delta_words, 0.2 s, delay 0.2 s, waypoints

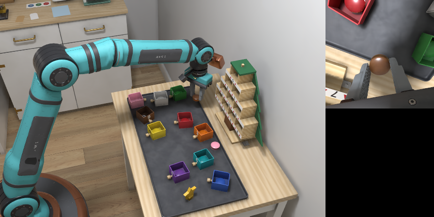R 138 972 1131, 0 100 0, -78 0 63, 34. Camera 1050, -1 68 73, 100 1 0

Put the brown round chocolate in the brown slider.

R left 73 up 13 near 21 tipaway 3 ccw 9 tipright 2 close 3
